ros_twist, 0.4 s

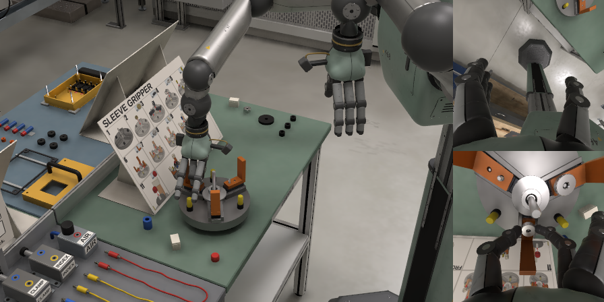R 597 -103 101, 1 4 -100, 42 91 4, 19, tips 0 -19 144, 23 99 132, 0 17 146, -23 100 132. L 311 131 439, 0 0 -100, 0 -100 0, 126, tips 0 76 145, 23 -74 147, 0 -74 147, -23 -74 147. Base. Camera 697 1176 1119, -11 -80 -59, -99 14 -1

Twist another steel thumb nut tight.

right_twist: {linear: {x: -0.001, y: 0.000, z: 0.000}, angular: {x: 0.00, y: 0.02, z: -1.74}}
right_gripper: {position: 0.003}
right_thumb: {thumb_x: 0.000, thumb_y: 0.004, thumb_z: -0.001}
right_index: {index_x: 0.000, index_y: -0.019, index_z: 0.014}
right_middle: {middle_x: 0.000, middle_y: -0.009, middle_z: -0.004}
right_ring: {ring_x: 0.000, ring_y: -0.015, ring_z: 0.012}
left_twist: {linear: {x: 0.000, y: 0.000, z: 0.000}, angular: {x: 0.00, y: 0.00, z: 0.00}}
left_gripper: {position: 0.126}
left_thumb: {thumb_x: 0.000, thumb_y: 0.000, thumb_z: 0.000}
left_index: {index_x: 0.000, index_y: 0.000, index_z: 0.000}
left_middle: {middle_x: 0.000, middle_y: 0.000, middle_z: 0.000}
left_ring: {ring_x: 0.000, ring_y: 0.000, ring_z: 0.000}
cmd_vel: {linear: {x: 0.000, y: 0.000}, angular: {z: 0.000}}
